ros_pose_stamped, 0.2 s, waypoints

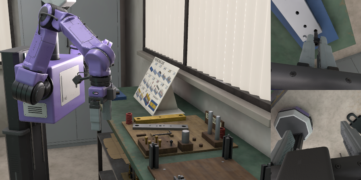R 416 -384 1022, 0 0 -100, 0 -100 0, 94. L 12 833 897, 0 -1 -100, -99 13 0, 12. Base. Camera 794 -1401 1404, -24 94 -25, 97 25 0
right_pose: {position: {x: 0.4165, y: -0.3840, z: 1.0218}, orientation: {x: -1.000, y: 0.000, z: 0.000, w: 0.000}}
right_gripper: {position: 0.0940}
left_pose: {position: {x: 0.0116, y: 0.8327, z: 0.8968}, orientation: {x: 0.658, y: -0.753, z: 0.003, w: 0.000}}
left_gripper: {position: 0.0118}
base: {forward: 0.0000, left: 0.0000, turn_left: 0.000}

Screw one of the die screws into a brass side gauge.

right_pose: {position: {x: 0.4166, y: -0.3840, z: 1.0219}, orientation: {x: -1.000, y: 0.000, z: 0.000, w: 0.000}}
left_pose: {position: {x: 0.0130, y: 0.8334, z: 0.8945}, orientation: {x: 0.658, y: -0.753, z: 0.003, w: 0.001}}
left_gripper: {position: 0.0002}
